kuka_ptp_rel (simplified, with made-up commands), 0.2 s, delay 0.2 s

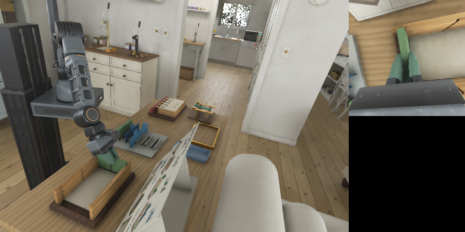R joints 60 44 99 65 22 83, 392 -448 82, 51 -20 -84, -36 -93 0, 12. Torso joints 522. Base. Camera 560 -1070 615, 7 89 -46, 99 -2 11

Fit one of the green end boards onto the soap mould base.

PTP_REL {A1 0.03, A2 0.65, A3 -0.10, A4 1.26, A5 -0.22, A6 -1.38}
GRIP(0.0)
